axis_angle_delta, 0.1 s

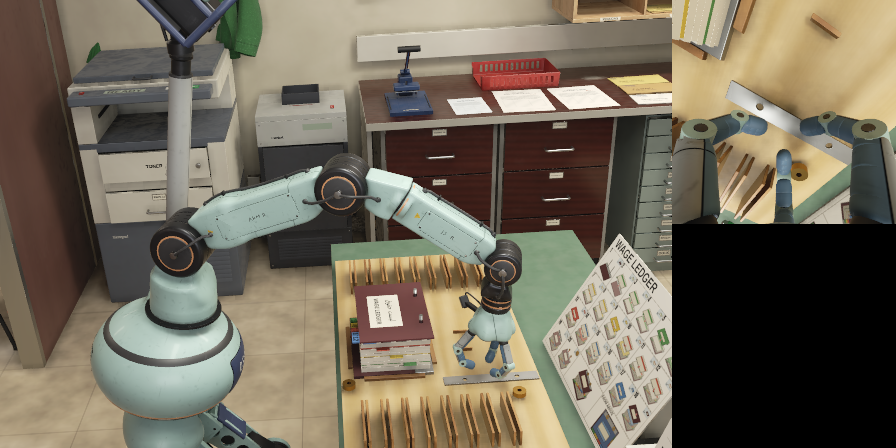R 580 -149 42, -12 0 -99, 99 1 -12, 39, tips 0 -28 133, 24 14 133, -24 14 132. Base. Camera 296 -1515 1058, 0 90 -44, 100 -2 -5

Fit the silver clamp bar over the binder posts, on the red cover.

position: 0.0 0.1 -0.6; gripper: 4.0; thumb: 0.0 0.0 0.0; index: 0.1 0.0 0.0; middle: 0.0 0.1 0.0
